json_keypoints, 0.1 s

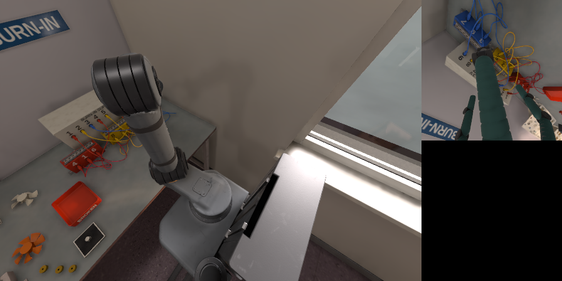R 594 -113 235, 71 0 -71, -71 0 -71, 128. Base. Camera -18 110 726, 33 -47 -82, -82 -58 0
{"arm": {"points": [509.6, -112.7, 319.5, 646.8, -112.7, 287.0, 542.1, -112.5, 182.3]}, "base": [0.0, 0.0, 0.000]}

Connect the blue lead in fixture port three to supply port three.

{"done": true}
